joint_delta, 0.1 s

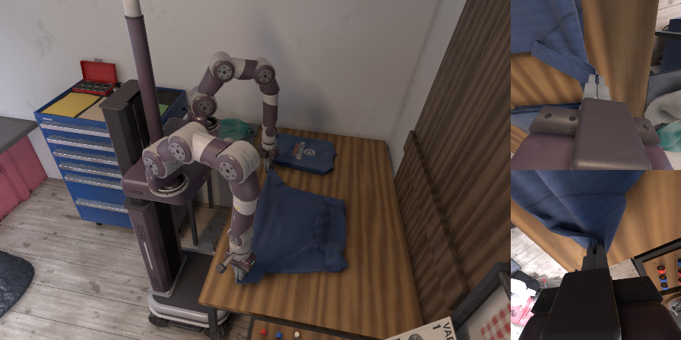R joints 22 49 26 110 3 -5 -95, 331 -300 860, 0 0 -100, 94 -34 0, 5. L joints 26 31 57 88 -4 3 -137, 324 318 860, 0 0 -100, -91 41 0, 5. Torso joints 823. Base. Camera 476 -926 1865, -13 76 -64, 98 19 3

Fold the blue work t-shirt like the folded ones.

R508504496498513502480495 L502501499498498501500502 B500500500
